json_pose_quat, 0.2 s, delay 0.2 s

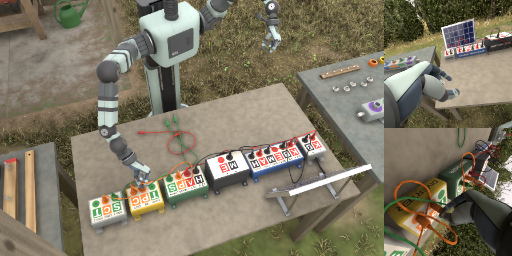R 583 -485 95, 59 -44 -68, 41 89 -22, 0, tips 13 32 104, 15 45 105, 6 38 53, -9 35 47. L 348 373 253, 6 -54 -84, -99 -12 0, 14, tips 13 -21 104, 13 -58 105, 5 -37 62, -8 -34 56. Base. Camera 1137 -600 1238, -49 32 -81, 55 83 0
{"right": {"position": [0.583, -0.485, 0.095], "rotation": [0.357, 0.154, 0.903, -0.181], "gripper": 0.000, "thumb": [0.013, 0.032, 0.104], "index": [0.015, 0.045, 0.105], "middle": [0.006, 0.038, 0.053], "ring": [-0.009, 0.035, 0.047]}, "left": {"position": [0.348, 0.373, 0.253], "rotation": [0.190, 0.717, -0.636, 0.212], "gripper": 0.014, "thumb": [0.013, -0.021, 0.104], "index": [0.013, -0.058, 0.105], "middle": [0.005, -0.037, 0.062], "ring": [-0.008, -0.034, 0.056]}, "base": [0.000, 0.000, 0.000]}

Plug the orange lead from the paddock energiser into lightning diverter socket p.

{"right": {"position": [0.581, -0.486, 0.096], "rotation": [0.355, 0.154, 0.904, -0.182], "thumb": [0.015, 0.049, 0.097], "index": [0.017, 0.031, 0.099], "ring": [-0.009, 0.035, 0.048]}, "left": {"position": [0.347, 0.373, 0.254], "rotation": [0.190, 0.717, -0.636, 0.213], "thumb": [0.013, -0.020, 0.104], "ring": [-0.008, -0.034, 0.055]}}
